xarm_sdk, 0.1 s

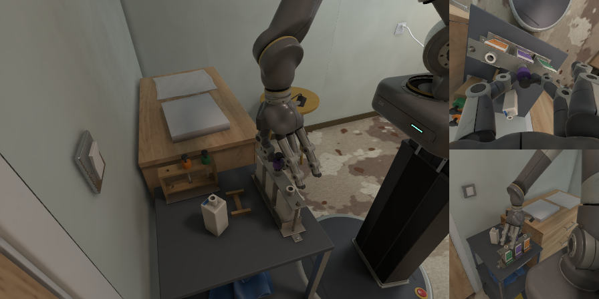R 456 12 1026, -5 8 -100, -48 87 9, 25, tips 0 -26 175, 30 100 175, 0 22 177, -30 100 175. Base. Camera 636 487 1461, -6 -78 -62, -99 13 -7
arm.set_servo_cartesian([455.9, 11.7, 1025.6, 174.7, -0.4, -151.1])
arm.set_gripper_position(138)
arm.move_thumb(0.0, -25.9, 175.2)
arm.move_index(30.3, 99.8, 174.7)
arm.move_middle(0.0, 22.2, 177.4)
arm.move_ring(-30.3, 99.6, 174.7)
base.move(0.0, 0.0, 0.0)

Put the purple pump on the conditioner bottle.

arm.set_servo_cartesian([455.9, 11.9, 1015.5, 175.0, -0.2, -151.1])
arm.set_gripper_position(58)
arm.move_thumb(0.0, -20.0, 173.3)
arm.move_index(30.3, 99.6, 174.8)
arm.move_middle(0.0, 11.8, 174.3)
arm.move_ring(-30.3, 99.3, 174.9)
